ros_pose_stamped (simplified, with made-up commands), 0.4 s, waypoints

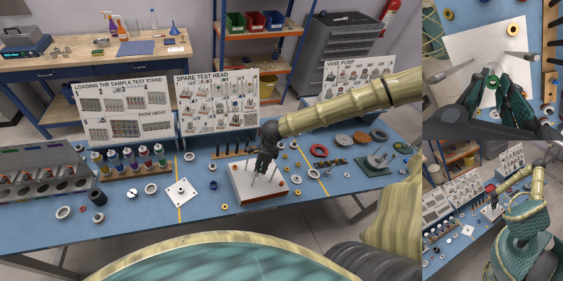R 551 -382 141, 0 0 -100, 84 -54 0, 24. Head -16 48. Camera 126 -23 885, 64 -19 -74, -28 -96 0
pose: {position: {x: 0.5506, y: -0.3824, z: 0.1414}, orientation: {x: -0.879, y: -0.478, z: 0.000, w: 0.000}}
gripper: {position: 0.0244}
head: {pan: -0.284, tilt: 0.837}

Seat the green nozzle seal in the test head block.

pose: {position: {x: 0.5516, y: -0.3827, z: 0.1381}, orientation: {x: -0.879, y: -0.477, z: -0.003, w: -0.002}}
gripper: {position: 0.0152}
